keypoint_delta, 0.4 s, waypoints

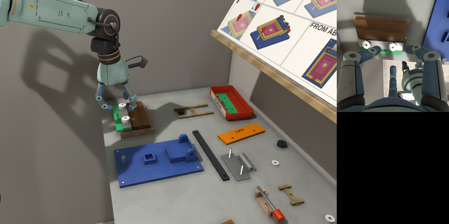R -142 420 720, 11 99 11, -19 13 -97, 61, tips 0 -38 146, 34 19 146, -33 20 146. Base. Camera 523, 0 53 85, 100 0 0

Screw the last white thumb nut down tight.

R465465461540461542549497559t500500500i500500500m500500500 B500500500
